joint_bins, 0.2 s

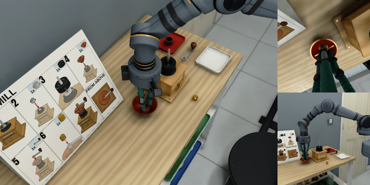R joints -26 -16 60 71 -16 58 16, 541 383 49, -1 -1 -100, 19 -98 0, 19. Torso joints 777. Camera 220 864 864, 35 -49 -80, -82 -58 -1

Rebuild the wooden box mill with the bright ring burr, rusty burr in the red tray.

128 128 128 128 128 128 128 19 128
